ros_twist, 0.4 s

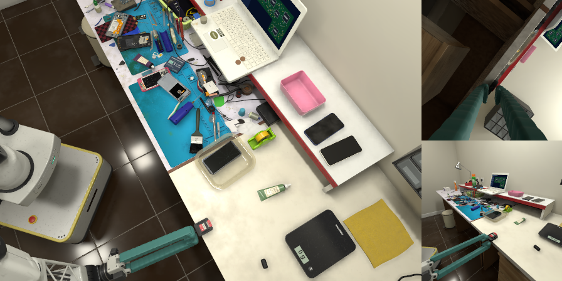R 970 -65 12, 79 61 7, -35 36 86, 18. Camera 1048 -115 1179, -8 35 -93, 96 27 1

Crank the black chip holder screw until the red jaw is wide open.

twist: {linear: {x: 0.001, y: -0.002, z: -0.011}, angular: {x: 1.04, y: 1.00, z: 0.00}}
gripper: {position: 0.018}
